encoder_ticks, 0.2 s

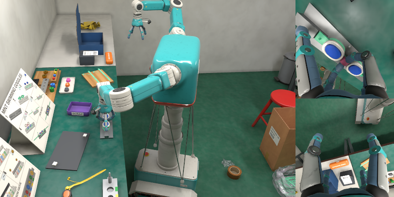R joints 116 104 -98 118 -66 94 170, 345 -420 255, -1 0 -100, 70 72 -1, 126, tips 0 -73 123, 72 0 123, 0 72 123, -72 0 123. L joints 70 81 -82 126 -96 71 79, 355 329 27, -2 0 -100, 95 32 -2, 9, tips 0 12 111, 95 0 109, 0 -11 111, -90 0 114. Torso joints 390. Base. Camera -75 1558 1043, 13 -82 -55, -98 -19 4
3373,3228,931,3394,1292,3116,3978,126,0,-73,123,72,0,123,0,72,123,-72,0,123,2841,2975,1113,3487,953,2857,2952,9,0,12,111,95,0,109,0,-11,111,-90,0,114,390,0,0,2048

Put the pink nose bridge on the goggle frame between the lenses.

3373,3228,931,3394,1293,3116,3978,126,0,-73,123,72,0,123,0,72,123,-72,0,123,2838,2971,1112,3485,947,2854,2954,0,0,4,105,96,0,110,0,1,102,-91,0,114,389,0,0,2048
